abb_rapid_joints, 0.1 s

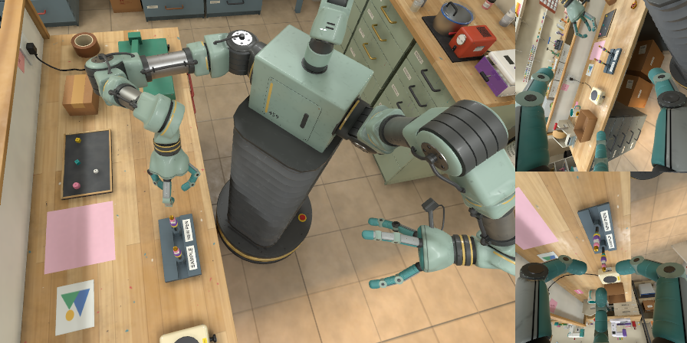R joints 89 38 -67 122 -133 118 128, 465 -115 258, 27 20 -94, -10 98 18, 45, tips 0 -31 133, 27 15 133, -26 15 133. L joints 148 12 110 117 7 133 29, 329 352 382, 38 -79 -49, -89 -18 -41, 142, tips 0 82 147, 71 -41 147, -71 -41 147. Torso joints 435. Base. Camera 660 190 1037, -44 -19 -88, -57 81 11
T_ROB_R: MoveAbsJ [89.0,38.1,-67.5,121.8,-133.4,117.6,128.1], vmax, fine, tool0;
T_ROB_R: g_MoveTo 45.1;
T_ROB_R: Set_thumb [0.0,-30.5,132.8];
T_ROB_R: Set_index [26.6,15.3,132.8];
T_ROB_R: Set_middle [-26.2,15.4,132.6];
T_ROB_L: MoveAbsJ [148.0,11.8,110.5,117.3,7.1,132.6,28.6], vmax, fine, tool0;
T_ROB_L: g_MoveTo 142.1;
T_ROB_L: Set_thumb [0.0,82.0,146.6];
T_ROB_L: Set_index [71.1,-41.0,146.5];
T_ROB_L: Set_middle [-71.1,-41.0,146.5];
Set_torso [434.9];
Set_base [0.0,0.0,0.0];

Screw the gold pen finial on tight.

Stop;
